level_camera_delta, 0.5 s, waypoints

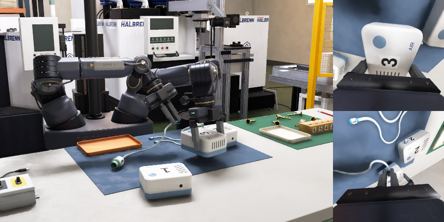R 30 353 1318, 55 80 -25, 81 -43 40, 9. L 137 400 1198, 12 98 -16, 76 1 65, 100. Camera 466, 0 24 97, 100 0 0

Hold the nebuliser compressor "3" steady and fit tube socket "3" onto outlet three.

R525492507526554466491 L476463512502431499490
